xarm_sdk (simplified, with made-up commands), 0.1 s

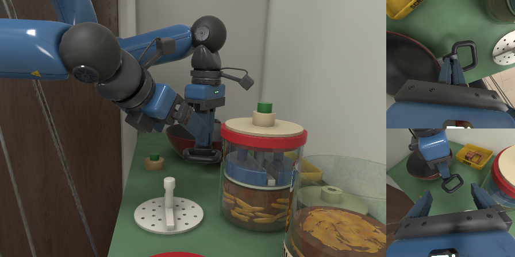R 356 -136 130, 64 50 -58, 62 -79 0, 94. L 429 -60 84, 0 0 -100, -74 -67 0, 8. Base. Camera 239 -651 252, 26 94 -23, 96 -26 3
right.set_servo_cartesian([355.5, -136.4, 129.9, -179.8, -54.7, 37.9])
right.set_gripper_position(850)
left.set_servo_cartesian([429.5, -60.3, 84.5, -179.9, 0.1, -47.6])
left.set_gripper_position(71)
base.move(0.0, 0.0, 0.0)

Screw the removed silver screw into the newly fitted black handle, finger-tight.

right.set_servo_cartesian([355.5, -136.4, 129.9, -179.9, -54.7, 37.9])
left.set_servo_cartesian([429.4, -59.9, 82.4, -179.9, 0.1, -47.6])
left.set_gripper_position(46)
base.move(0.2, 0.0, 0.0)
